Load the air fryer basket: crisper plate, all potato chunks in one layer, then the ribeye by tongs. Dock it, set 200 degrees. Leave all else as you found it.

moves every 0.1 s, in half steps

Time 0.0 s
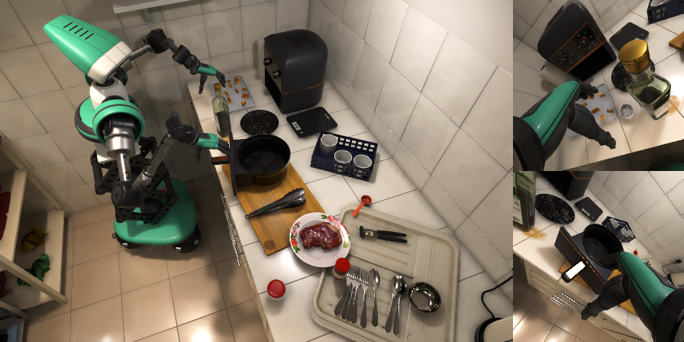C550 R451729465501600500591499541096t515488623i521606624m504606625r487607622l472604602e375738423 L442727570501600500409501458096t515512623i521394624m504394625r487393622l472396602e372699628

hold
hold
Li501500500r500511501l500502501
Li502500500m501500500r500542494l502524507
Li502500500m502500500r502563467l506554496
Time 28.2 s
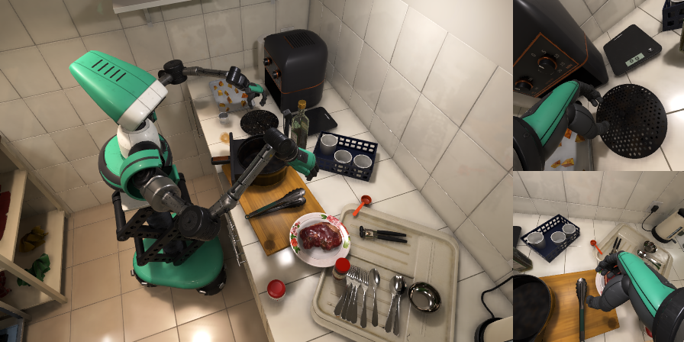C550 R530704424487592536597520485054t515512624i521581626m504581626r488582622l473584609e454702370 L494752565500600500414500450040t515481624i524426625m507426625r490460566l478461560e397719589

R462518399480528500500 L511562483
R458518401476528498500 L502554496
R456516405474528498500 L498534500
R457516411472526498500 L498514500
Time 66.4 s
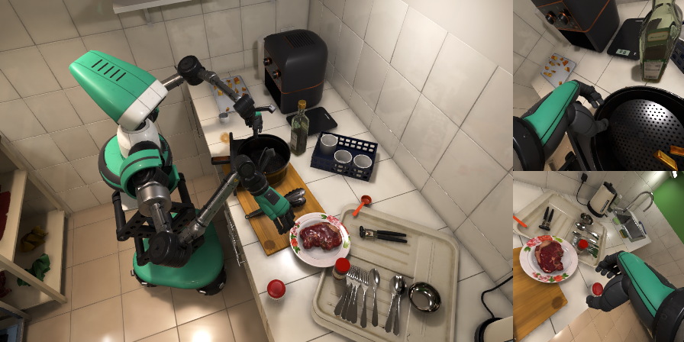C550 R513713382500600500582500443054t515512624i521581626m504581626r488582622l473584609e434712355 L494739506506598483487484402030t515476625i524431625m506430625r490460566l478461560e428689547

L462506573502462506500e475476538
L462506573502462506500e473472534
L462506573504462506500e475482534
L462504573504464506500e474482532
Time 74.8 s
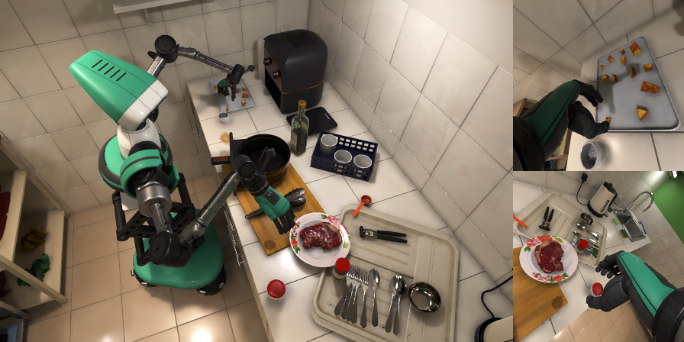C550 R513713382500600500582500443054t515512624i521581626m504581626r488582622l473584609e434712355 L458758594500600500564500423040t515481624i524425625m506426626r490460566l478461560e394685584

L511500507500538500500e481508514
L511500507500538500500e479516518
L510502505500538500500e477516518
L508504505500538500500e476522520
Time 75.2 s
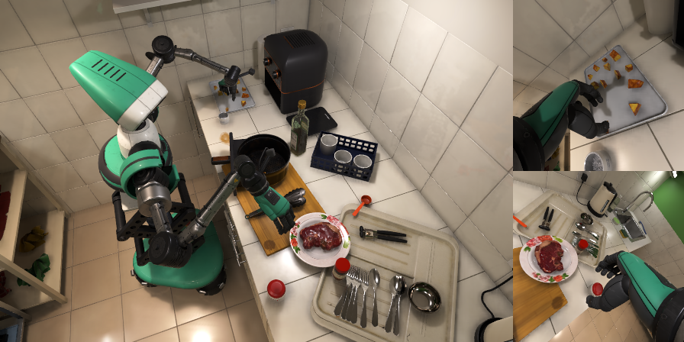C550 R513713382500600500582500443054t515512624i521581626m504581626r488582622l473584609e434712355 L460758595500600500539500408040t515481624i524425625m506426626r490460566l478461560e390688587

L509502507500538500500e473518518
L511502507498538498500e473516516
L510500505500538498500e471522518
L510502505500538500500e471520516
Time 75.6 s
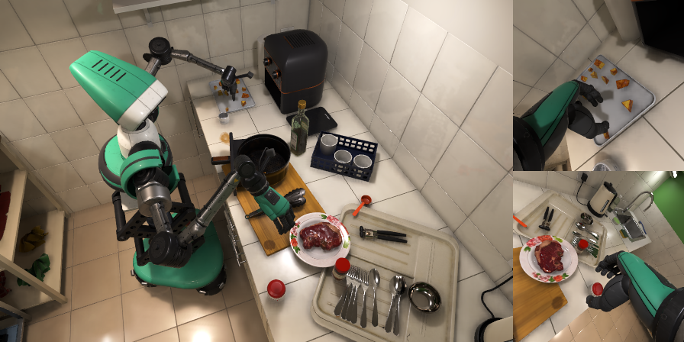C550 R513713382500600500582500443054t515512624i521581626m504581626r488582622l473584609e434712355 L462758596500600500512500401040t515481624i524425625m506426626r490460566l478461560e384692590

L511502507500538500500e471524516
L511502507500538500500e469526517
L509502507500538498500
L508502505500538498500
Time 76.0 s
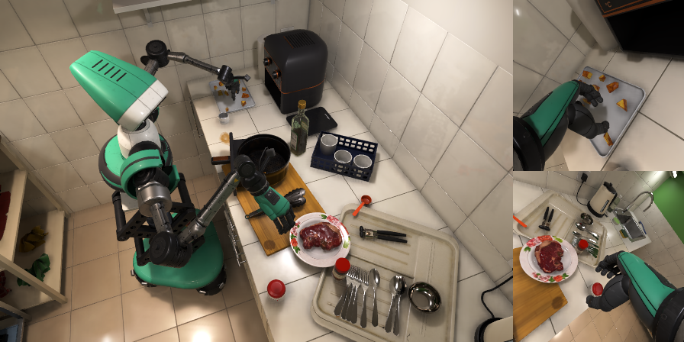C550 R513713382500600500582500443054t515512624i521581626m504581626r488582622l473584609e434712355 L464759598499600500484500401040t515481624i524425625m506426626r490460566l478461560e379696594

L510500505500538498500
L511500507498538500500
L511502507498538500500
L511502507500538500500
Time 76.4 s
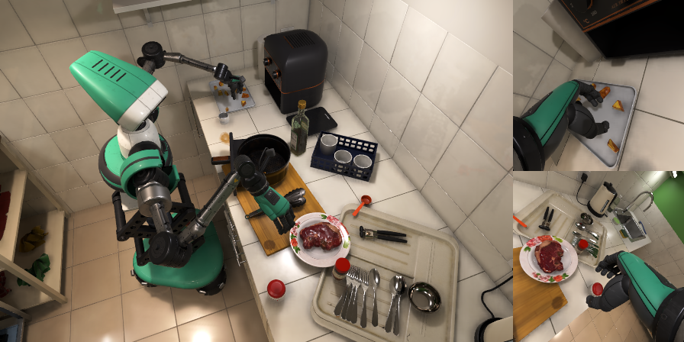C550 R513713382500600500582500443054t515512624i521581626m504581626r488582622l473584609e434712355 L466759599499600500460500408040t515481624i524425625m506426626r490460566l478461560e373699595

L511502507500538498500
L509502507500538498500
L509502507500538498500e478508504
L510500505498538500500e482500501
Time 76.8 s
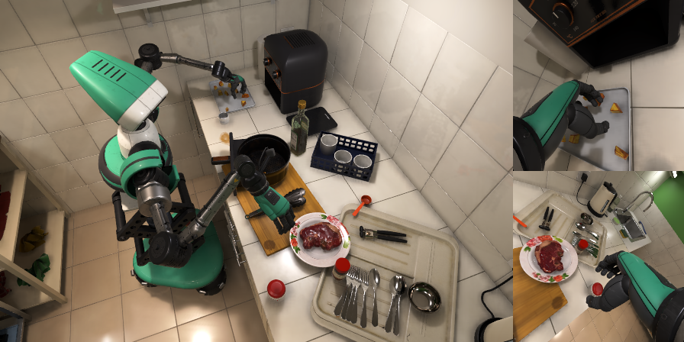C550 R513713382500600500582500443054t515512624i521581626m504581626r488582622l473584609e434712355 L469760601500600500433500425040t515481624i524425625m506426626r490460566l478461560e368701596

L510500505498538500500
L508502505500538500500
L511500507500538498500
L511502507498538498500
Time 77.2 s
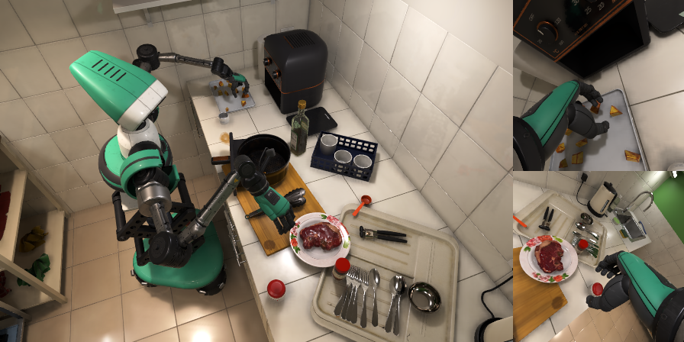C550 R513713382500600500582500443054t515512624i521581626m504581626r488582622l473584609e434712355 L471760602500600500415500447040t515481624i524425625m506426626r490460566l478461560e366702597

L509502507498536498500
L508502505500534500500
L508500503500528500500
L506500504500522500500
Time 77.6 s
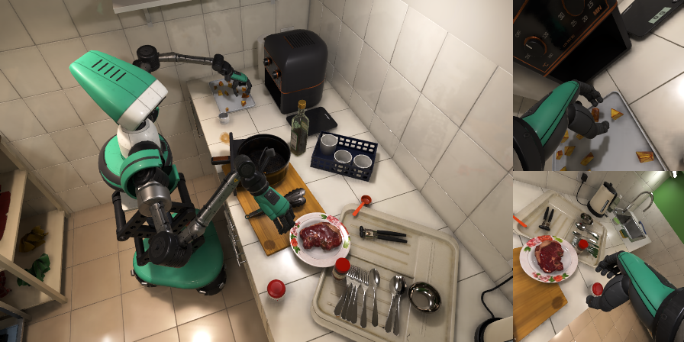C550 R513713382500600500582500443054t515512624i521581626m504581626r488582622l473584609e434712355 L473760603500600500405500469040t515481624i524425625m506426626r490460566l478461560e366704597

L502500502500514498500
hold
hold
hold
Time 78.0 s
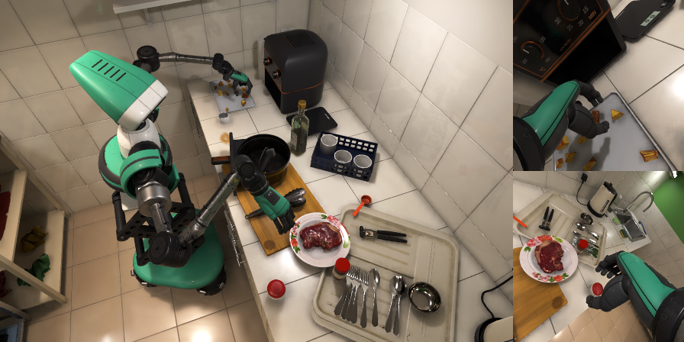C550 R513713382500600500582500443054t515512624i521581626m504581626r488582622l473584609e434712355 L473760604501600500403501475040t515481624i524425625m506426626r490460566l478461560e365704597

L500502500
L502516494t500501500i500499500m500499500
L503532490500500502500
L503548488
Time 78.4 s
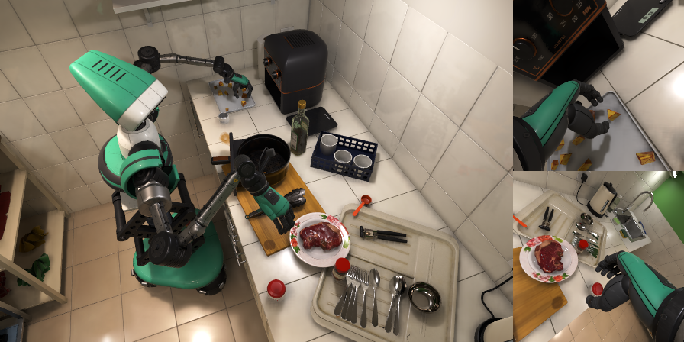C550 R513713382500600500582500443054t515512624i521581626m504581626r488582622l473584609e434712355 L474765602500600500403500475042t515481624i524425625m506425626r490460566l478461560e366705597

L501554492e510506501
L500550494e508502501
L500536498e506508500
L500518498
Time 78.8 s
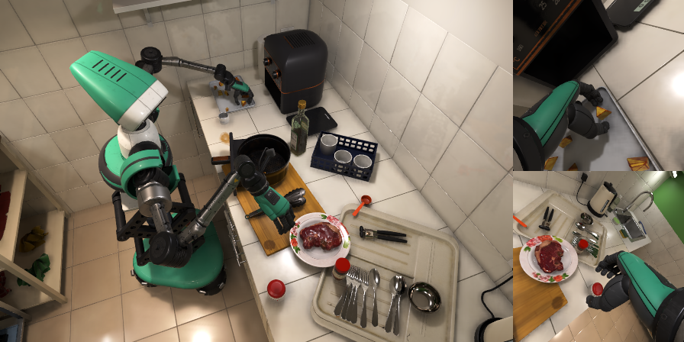C550 R513713382500600500582500443054t515512624i521581626m504581626r488582622l473584609e434712355 L474774601500600500403500475041t515481624i524425625m506426625r490460566l478461560e368706597

L498506500
Lm500499500
Lm500499500
Lt500497500i500502500m500502500
L498504500t500495500i500504500m500504500
L498502500
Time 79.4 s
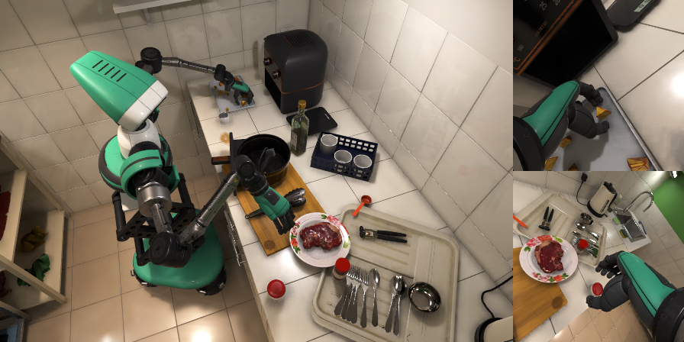C550 R513713381500600500582500443054t515512624i521581626m504581626r488582622l473584609e434712355 L474774601500600500403500475039t515480624i524425625m506427625r490460566l478461560e368707597

Lt500495500i500504500m500505500
Lt500496500i500504500m500504500
Lt500496500i500504500m500504500
Lt500495500i500505500m500505500
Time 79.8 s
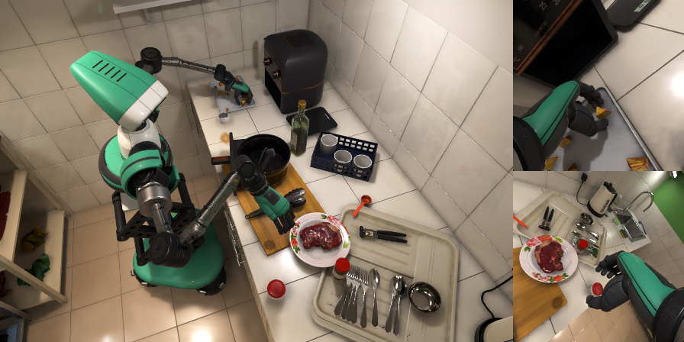C550 R513713381500600500582500443054t515512624i521581626m504581626r488582622l473584609e434712355 L474774601500600500403500475029t515475625i524430625m506432625r490460566l478461560e368707597

Lt500495500i500505500
L500502502t500495500i500505500m500505500
Lt500495500i500505500m500505500
Lt500495500i500505500m500505500
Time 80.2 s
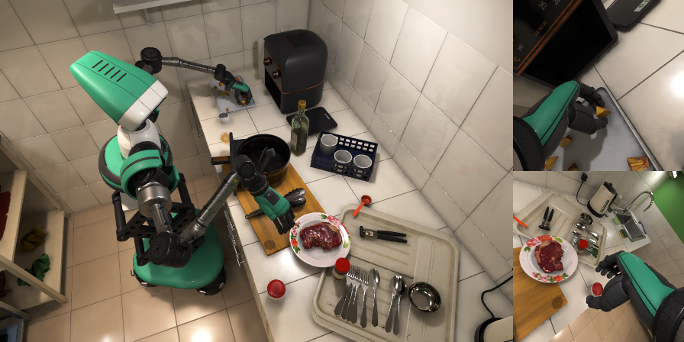C550 R513713381500600500582500443054t515512624i521581626m504581626r488582622l473584609e434712355 L474774601500600500403500475020t515471625i524435625m506437625r490460566l478461560e368707597

Lt500494499i500505500m500505500
L500498502t500495499i500505500m500505500
L500482502t500498499i500500499m500505500
L500460500m500505500
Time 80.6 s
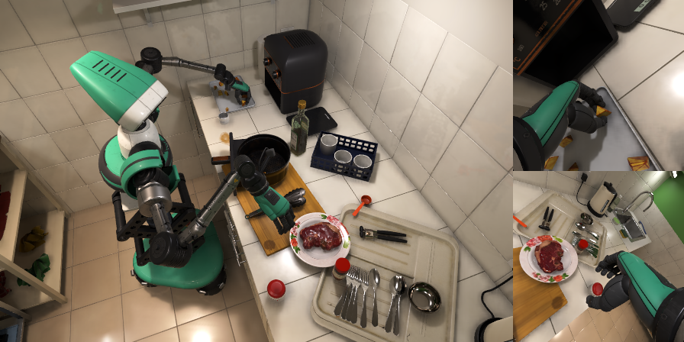C550 R513713382500600500582500443054t515512624i521581626m504581626r488582622l473584609e434712355 L474773601499600500403500475014t515470625i524439626m506443626r490460566l478461560e368706597

L500438500i499499500m500506500
L498430500t500495499i499503500m500501499
L500438500t500490498i499506499m500502498r500499498l500500498
L500456500t501486497i499508498m500503497r500500497l501500497
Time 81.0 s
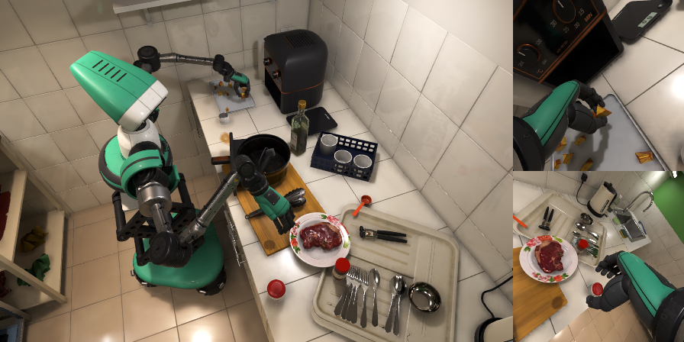C550 R513713382500600500582500443054t515512624i521581626m504581626r488582622l473584609e434712355 L474761601500600500403500475013t515470625i524438626m506445626r490460566l478461560e366704597

L500476500t501489497i499507498r500500497
Lt501492498i499506498r500500497l501499497
L500498500r500500497
Lr500500497l500500498
